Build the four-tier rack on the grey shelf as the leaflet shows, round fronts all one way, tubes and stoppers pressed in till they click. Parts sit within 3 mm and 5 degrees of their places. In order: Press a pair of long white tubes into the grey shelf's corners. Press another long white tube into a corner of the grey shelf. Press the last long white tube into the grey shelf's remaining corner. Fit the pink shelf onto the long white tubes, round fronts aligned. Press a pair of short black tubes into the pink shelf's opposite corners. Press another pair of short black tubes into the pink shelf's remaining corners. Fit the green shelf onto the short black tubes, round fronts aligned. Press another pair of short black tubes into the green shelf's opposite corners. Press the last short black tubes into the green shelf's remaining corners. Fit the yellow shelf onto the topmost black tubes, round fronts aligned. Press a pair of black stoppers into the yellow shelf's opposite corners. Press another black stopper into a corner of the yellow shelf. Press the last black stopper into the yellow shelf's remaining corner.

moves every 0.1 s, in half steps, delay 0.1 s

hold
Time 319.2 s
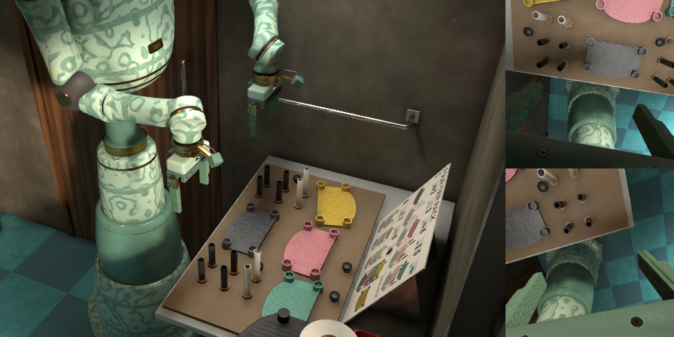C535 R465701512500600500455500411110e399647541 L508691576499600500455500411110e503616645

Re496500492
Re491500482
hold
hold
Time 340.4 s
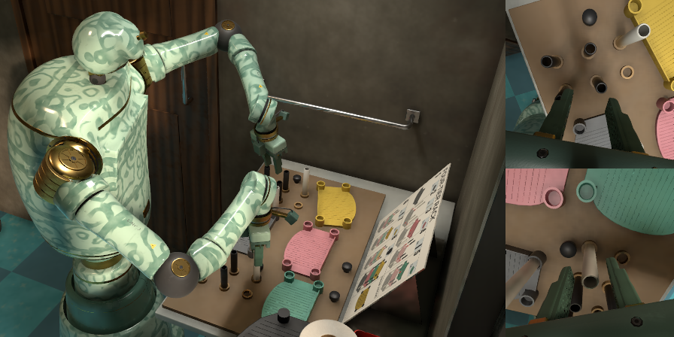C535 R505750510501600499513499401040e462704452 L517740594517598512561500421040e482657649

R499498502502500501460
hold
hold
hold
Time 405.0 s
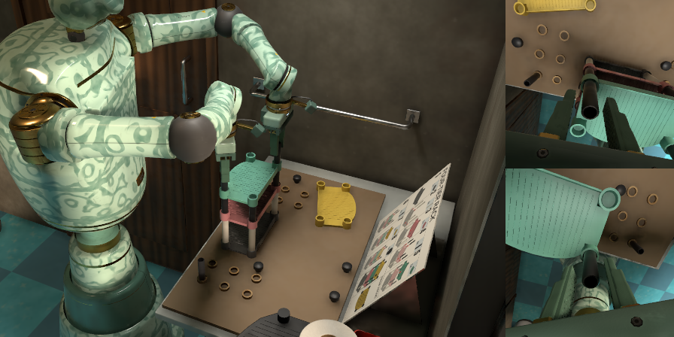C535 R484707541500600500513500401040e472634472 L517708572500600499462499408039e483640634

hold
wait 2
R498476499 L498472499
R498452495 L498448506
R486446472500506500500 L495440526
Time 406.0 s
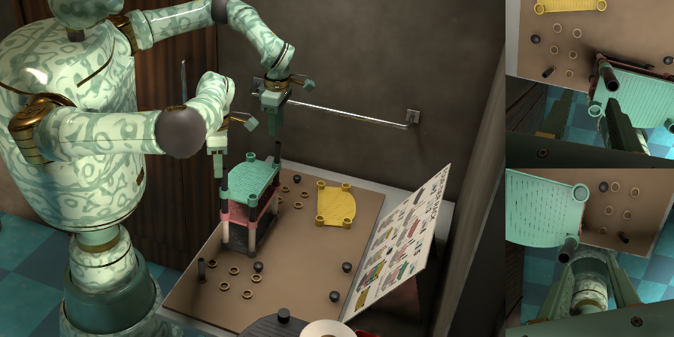C535 R480698531501600500503500400040e468626462 L516698581501600500462500408039e479634643

R478584454500526500500 L493586561e480548540
R480590459500524500500 L492590552
R481590464500522500500 L492592552
R483588464500522500500 L494592553
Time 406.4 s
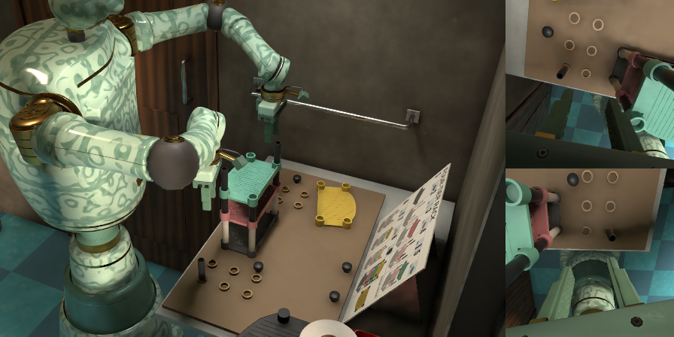C535 R475715520500600500482500402040e465636452 L514715596500600500462500408039e474644653

R483590464500522500500 L495592551
R483588464500522500500 L494590549
R484582467501518498500 L494586547
R487568476501510498500 L494572534
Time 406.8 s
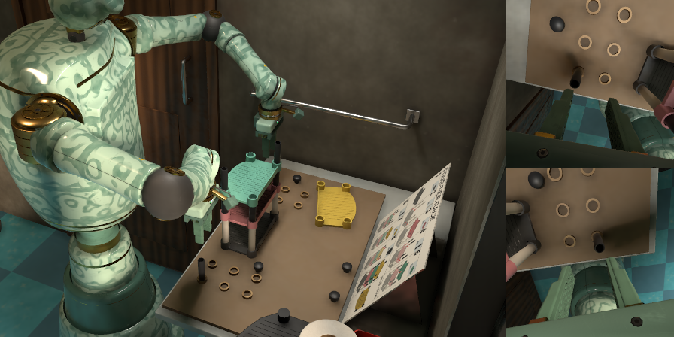C535 R471736512500600500466500406040e462650447 L513736607500600500462500408039e469654658

R492550487500504500500 L497552520501502498500
R498526495 L499528508
hold
hold
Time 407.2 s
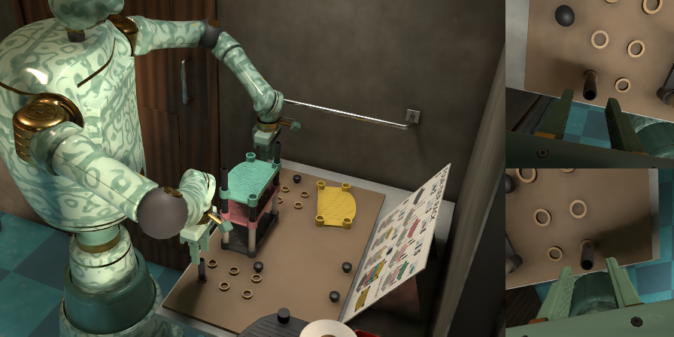C535 R470747508500600500461500408040e460657446 L512748612500600500461500408039e467660659

hold
hold
R499512502 L500512500
R501526504 L500524500
R501534504 L500532500
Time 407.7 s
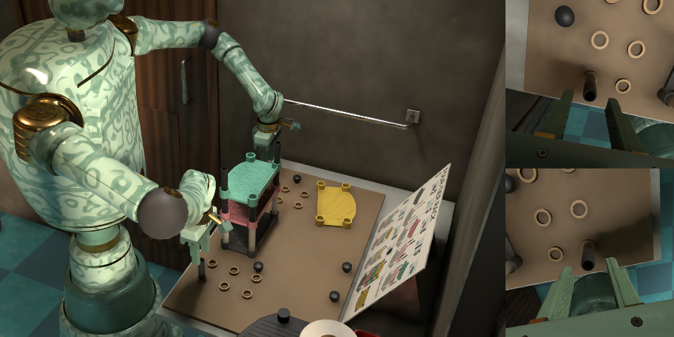C535 R470748508500600500461500408040e460658446 L512749612501600500461500408039e467661658

R499536502 L502534501
R497530501 L500530500
R498520499 L498520499
hold
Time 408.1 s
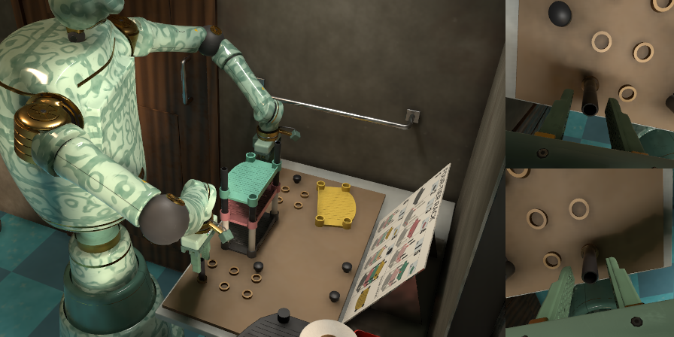C535 R470756509500600500461500408040e460664448 L513756612500600500461500408039e468665656

L500502500
R500500500
R500500500500500500460 L500498500500500500460
hold
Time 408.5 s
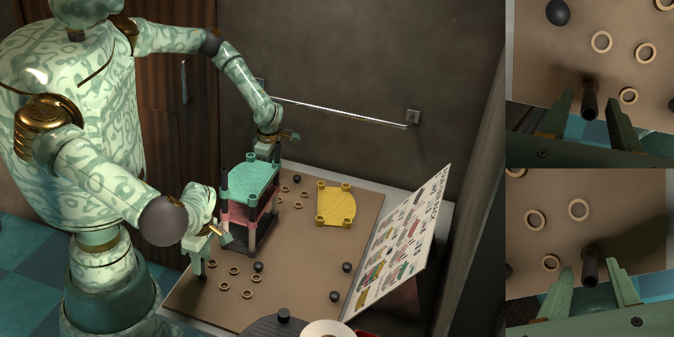C535 R470757509500600500461500408040e460664448 L513758612501600500461500408039e468665656

hold
L497500501
hold
hold
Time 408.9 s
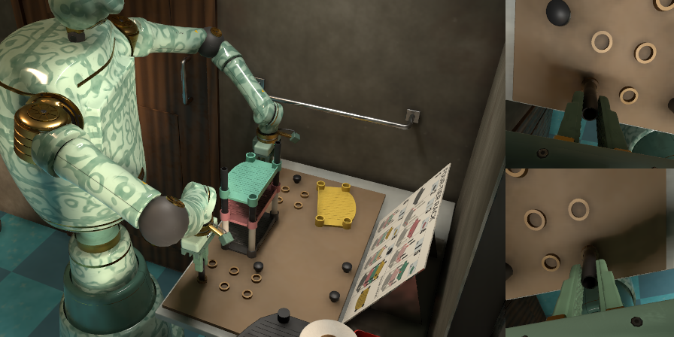C535 R470757509500600500461500408017e460664448 L513758612501600500461500408017e468665656

hold
R498476499 L500478500
R500450500 L499452497
R510428508 L495428490e502458513
R522416516 L490418480
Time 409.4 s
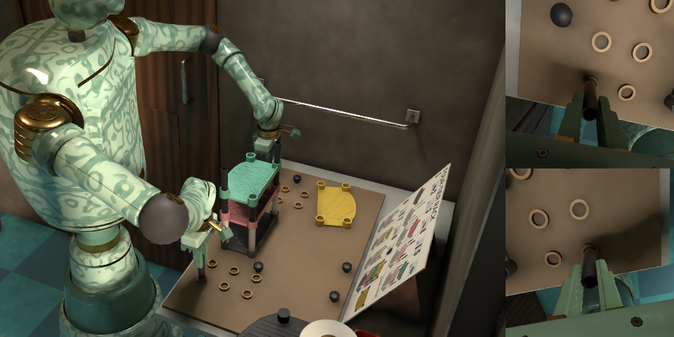C535 R470753509500600500461500408017e460661447 L513754612501600500461500408017e468663657

R534414525 L485414469
R541416529 L482414462
R544416532 L481414457
R545418535 L480414455
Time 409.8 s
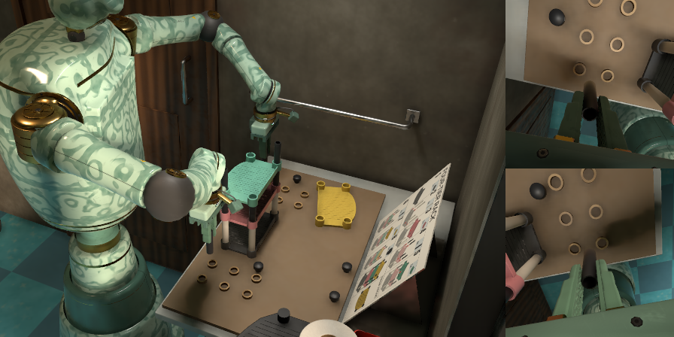C535 R477733514500600500461500408017e464648449 L510734606501600500461500408017e468653659

R546418533498500499500 L480414455
R546418533 L480414455
R546420533 L480414453499498502500
R547424535 L479418450
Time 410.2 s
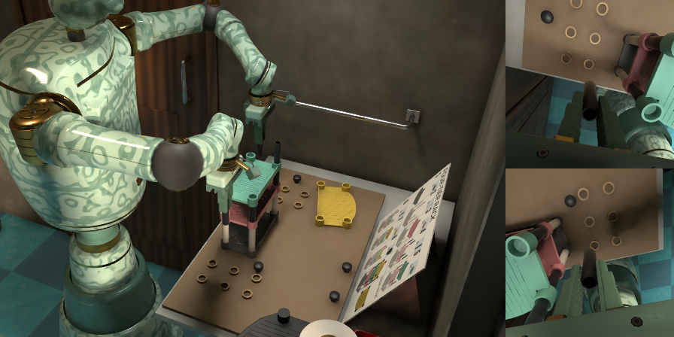C535 R487715521500600499461500408017e467636457 L506715596501600500461501408017e471644658

R554434540 L474434440
R558450541 L473454438
R548480534 L478484448
R530506523 L485508465
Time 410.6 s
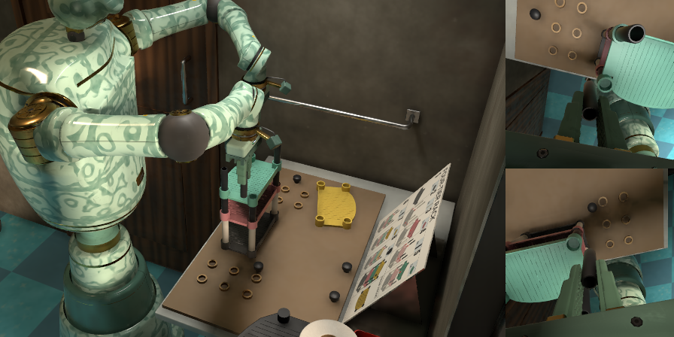C535 R499700530500600499461499408017e470628466 L501701584501600500462501408017e475635651

R515510512 L491512482
hold
L498498499
R498500499
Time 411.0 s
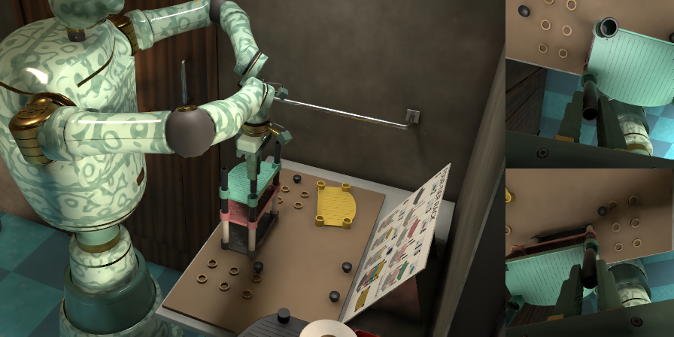C535 R503701533500600500461500408017e471630471 L499702579500600500462500408017e477635647

hold
hold
R499508497 L502506501
R497516497 L501512503
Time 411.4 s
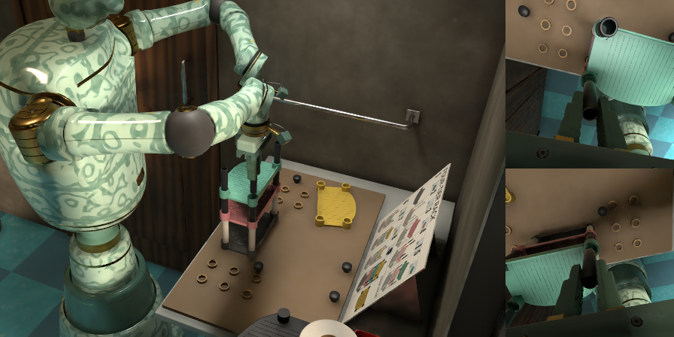C535 R503701533500600500461500408017e471630471 L499702579500600500462500408017e477635647

R497518497 L499516502
R498518499 L498518499
R497516501 L498518499
R500516500 L500516500
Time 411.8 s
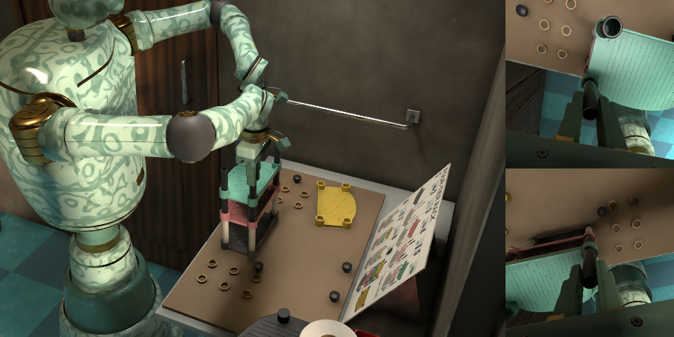C535 R503706533500600500461500408017e471632470 L499706579500600500462500408017e477637647

R500516500 L500516500
R498516499 L500516500
R498520499 L500518500
R500524500 L500522500
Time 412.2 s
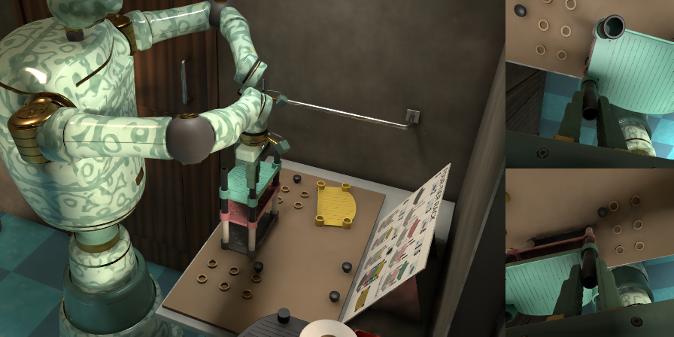C535 R502707533501600500461500408017e472634471 L499708579501600500462500408017e478639647

hold
R500522500
R500514500 L500512500
R500506500 L500504500
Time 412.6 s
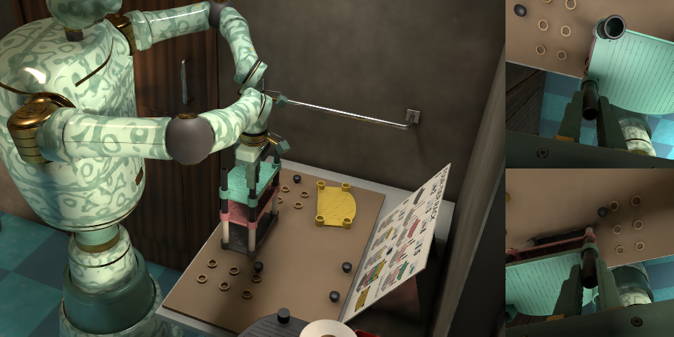C535 R502707533501600500461500408017e472634471 L499708579501600500462500408017e478639647

R500504500 L500496500
R500502500 L498492499
L498490499
hold
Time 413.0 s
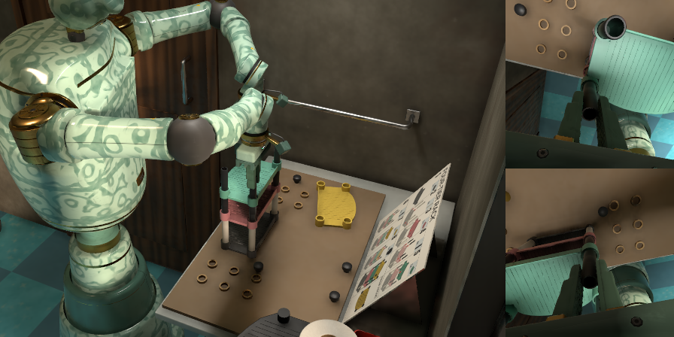C535 R503707533500600500461500408017e472634470 L499708580500600500462500407017e478639647

hold
hold
R498498499 L498502499
R498494499 L498506499
L500504500
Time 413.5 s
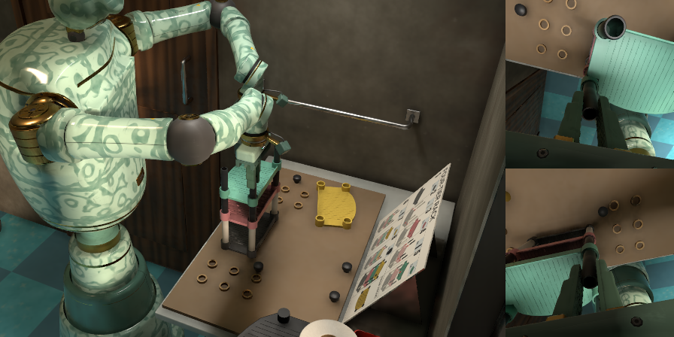C535 R503707532501600500461500408017e472634470 L499708579500600500462500408017e478638647

R499494502
hold
hold
R497502501
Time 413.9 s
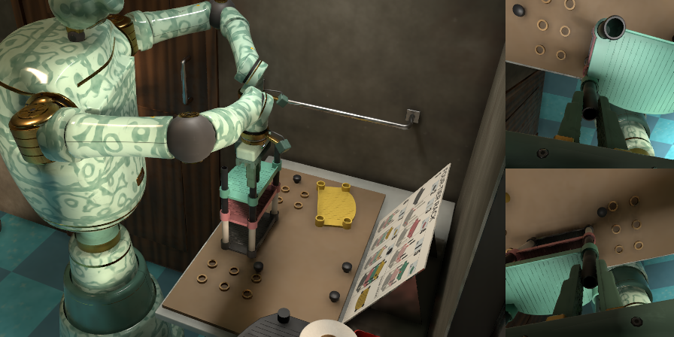C535 R503707533500600499461499408017e472633471 L499708579500600499462499408017e477639648

R497506501502500501523 L498500499502500501523
hold
R500502500
hold
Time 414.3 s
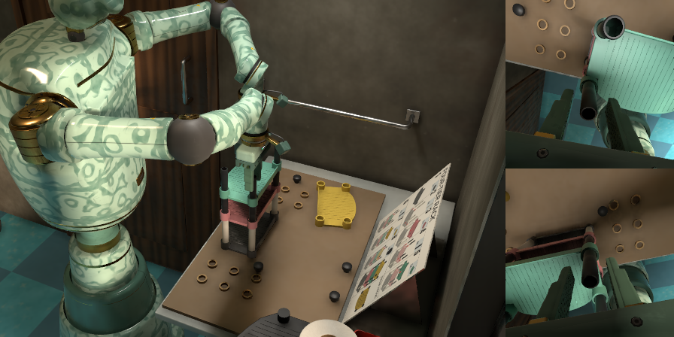C535 R503707533500600500461500408040e472634470 L499708579500600499462499408040e477639647

hold
hold
R499486497 L498474499
R499472497 L504448501501502498490
R499460497 L526442505500512500500
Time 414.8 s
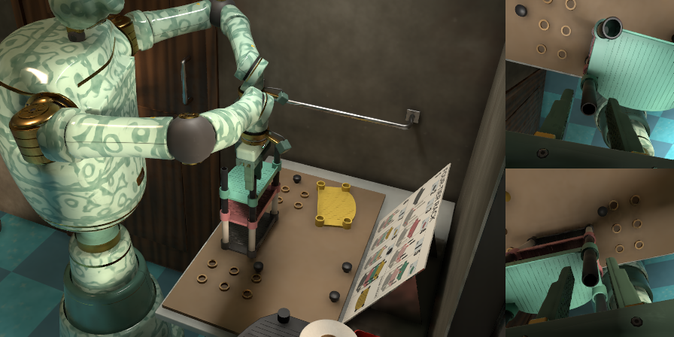C535 R503706533500600500461500408040e472633470 L500704579500600500461500408040e477638647

R497454490 L551450507502524501500
R495462471 L573470511502542501500
R494474451 L587494511500556500500
R491492442 L592516511500564500500
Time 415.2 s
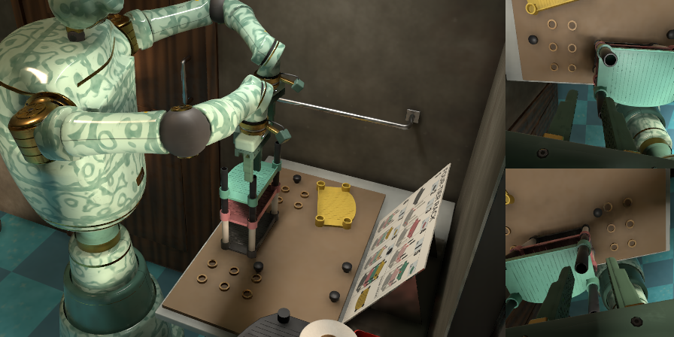C535 R502697528500600500461500408040e470627467 L512696582500600500440500420030e478634645

R489508439e483512445 L589534512501564498500
R489520441 L580556513501562498500
R490528444 L573572511501562498500
R491532446 L569582509501560496500
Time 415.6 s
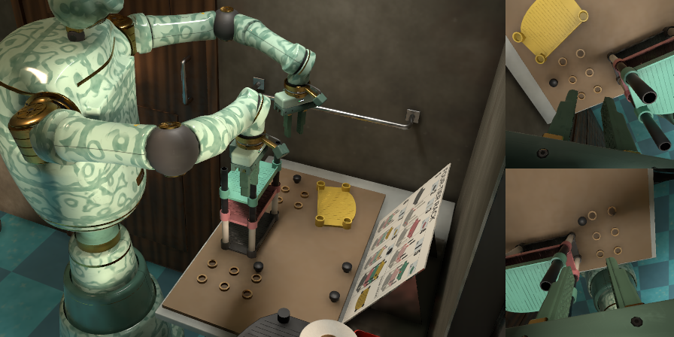C535 R500699515500600500461501408040e465629455 L531705584499600499410499457030e482644638

R491534448 L566586510501560496500
R491532452 L564584510501556496500
R493526459 L561580508501550496500
R494520468 L551566507501532498500
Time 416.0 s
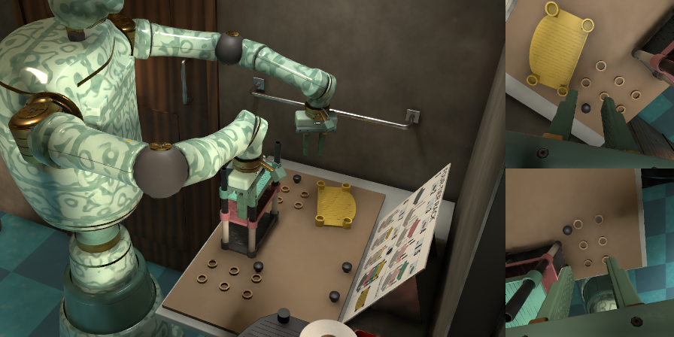C535 R499707504500600500461500408040e461634446 L546723586499600500400499499030e484657625

R495516479 L537548504501514496500
R498508489 L518526502
L506508502
L502500501501500498500
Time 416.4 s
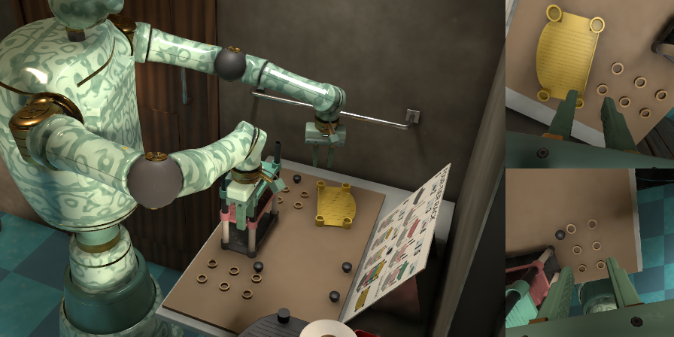C535 R498710500500600500461500408040e459636442 L552732587499600500401499510030e485662610

hold
hold
R498498499
hold
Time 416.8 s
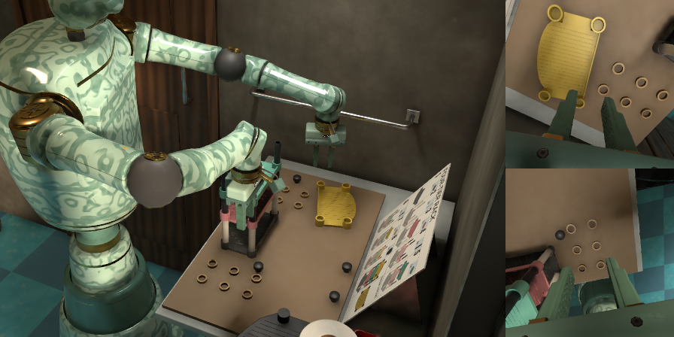C535 R498710500500600500461500408040e459636442 L552732587500600500401500510030e485662610

R499504502 L499504502e501506504
R500516500e504516499 L500516500e502528507
R500532500e505530498 L498534499e500552511
R500544500e507538498 L498548499e500562506
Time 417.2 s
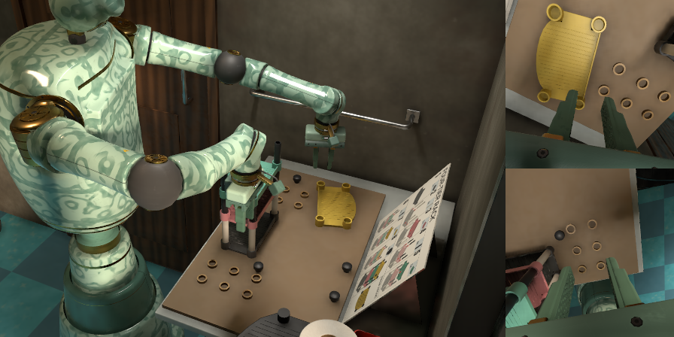C535 R498712500500600500461500408040e459638442 L552735587500600500401500510030e485664610

R500546500e507540498 L500550500e501560503
R500540500e507538498 L498542499e502556505
R498534499e507532498 L500534500500500500500e503550510
R498532499e508532496 L500534500e504550512
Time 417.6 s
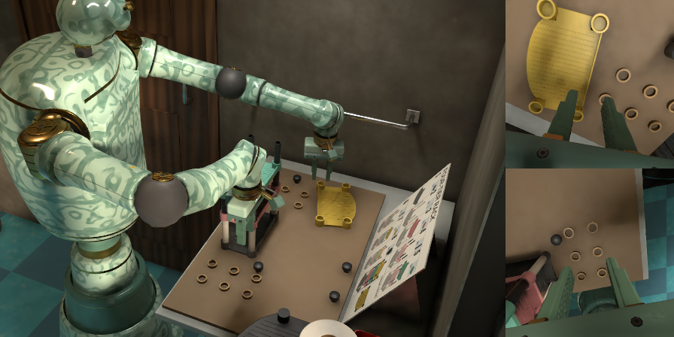C535 R498722500500600500461500408040e461646442 L552745587500600500401500510030e485678612

R498534499e508536496 L497534501e505552515
R499532502e508534496 L499532502e504550512
R499534502e510534497 L498534499e504552508
R498534499e508532496 L498534499e503554510
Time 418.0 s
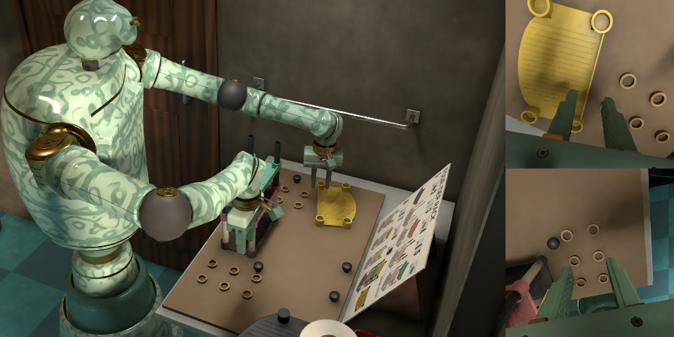C535 R498730500500600500461500408040e462654441 L552753587500600500401500510030e486689615

R498526499e508528496 L500526500e504552512
R498512499e506516496 Le504542512
hold
hold
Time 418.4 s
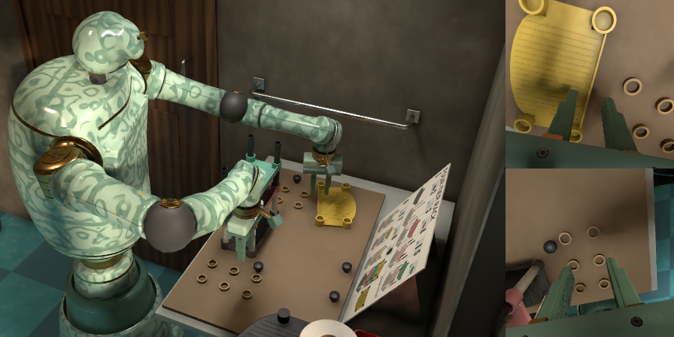C535 R498735500500600500461500408040e463659440 L553757587500600500401500510030e487700617

hold
hold
L498504499
L497516497500502500500
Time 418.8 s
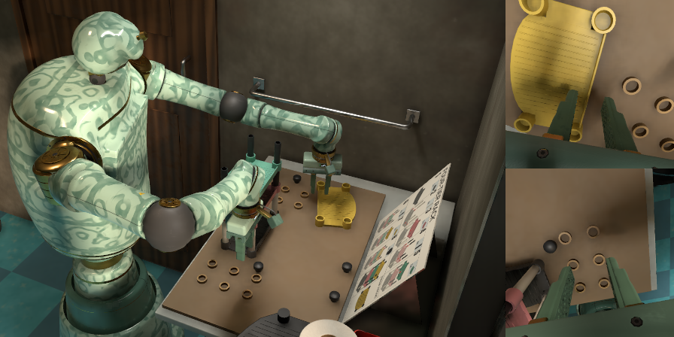C535 R498735500500600500461500408040e463659440 L552757587500600500401500510030e487700617

L495530496500504500500
L495538496
L498540499
L499532502
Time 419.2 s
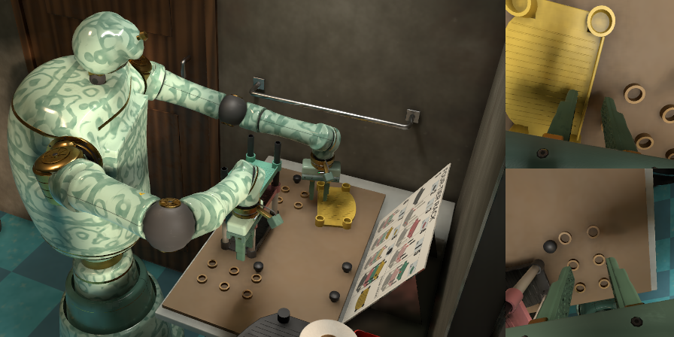C535 R498735500500600500461500408040e463659440 L552764587500600500401500512030e486702616

L500522500
L498510499
hold
hold
